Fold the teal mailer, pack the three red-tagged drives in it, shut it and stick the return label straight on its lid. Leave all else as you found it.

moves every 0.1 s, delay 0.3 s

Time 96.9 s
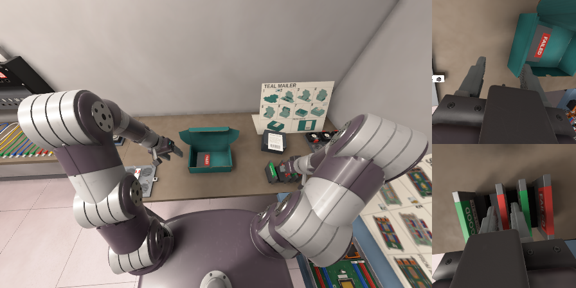C552 R583659333497591540600500506025e560547282 L448647345533593517594466504060e439541292 E495552

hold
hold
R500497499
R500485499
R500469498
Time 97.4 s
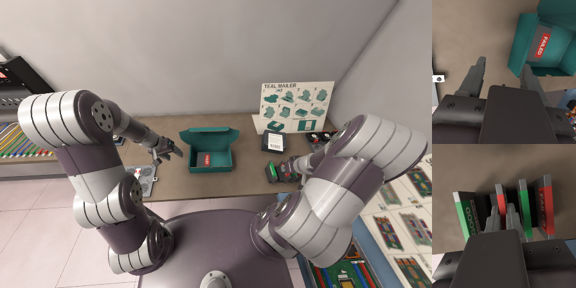C552 R583659333498591540600500506013e560547282 L448648345533593517594466504060e439540292 E495552

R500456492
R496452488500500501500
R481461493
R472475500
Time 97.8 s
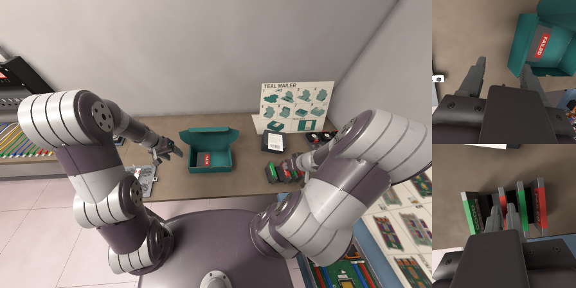C552 R583650332498591541600499506013e557542280 L448648345533593517594466504060e439541292 E495552

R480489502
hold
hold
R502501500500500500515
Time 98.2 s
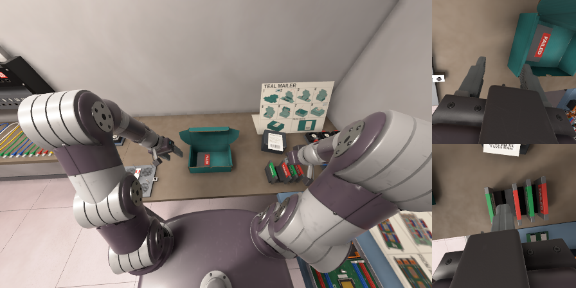C552 R575636330498591541600499506000e547534269 L448647345533593517594466504060e439541292 E495552

R506508501
R512516502500500500512
R515519503e519507519
R513518502e518507517
